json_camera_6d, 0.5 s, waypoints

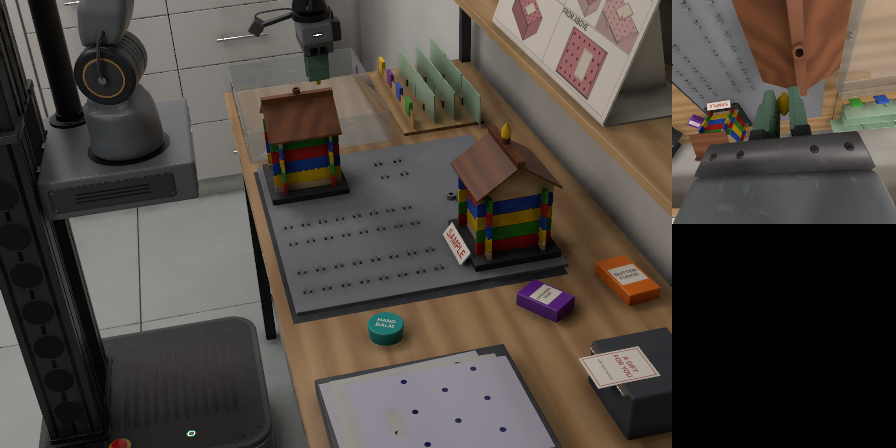R -34 -280 1648, 8 84 53, -20 -51 84, 15. Base. Camera 890, -7 -84 -53
{"arm": {"position": [-0.034, -0.280, 1.648], "rotation": [-0.977, 0.175, -0.122, -0.196, -0.509, 0.838], "gripper": 0.015}, "base": [0.000, 0.000, 0.000]}

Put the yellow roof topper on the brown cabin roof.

{"arm": {"position": [-0.078, -0.282, 1.665], "rotation": [-0.978, 0.168, -0.126, -0.196, -0.515, 0.835], "gripper": 0.000}, "base": [0.000, 0.000, 0.000]}
